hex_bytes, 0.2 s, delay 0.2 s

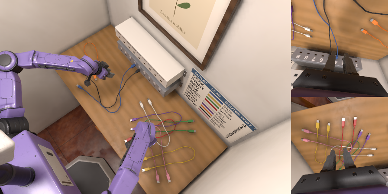R 25 1046 232, 8 99 7, -63 0 78, 26. L -186 1024 596, 38 87 32, -64 0 77, 27. Base. Camera 1220, 1 91 40, 100 -1 0

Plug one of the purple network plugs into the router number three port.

800800800800800800B97800800800800800800B799388007FF
